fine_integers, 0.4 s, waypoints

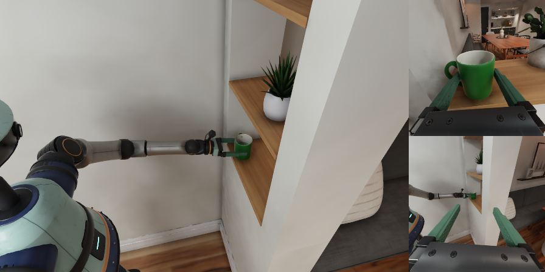R 436 -342 342, 40 90 -16, 90 -42 -11, 80. L 689 383 52, 98 -6 -17, -5 -100 2, 78. Camera 384 -363 800, 14 75 -65, 98 -21 -4
43564,-34214,34242,-16833,-9703,-13309,8000,68881,38267,5231,23669,-410,19828,7790

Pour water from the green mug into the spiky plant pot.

43548,-34215,34257,-16834,-9701,-13308,8000,69421,38163,5226,23660,-401,19809,8000
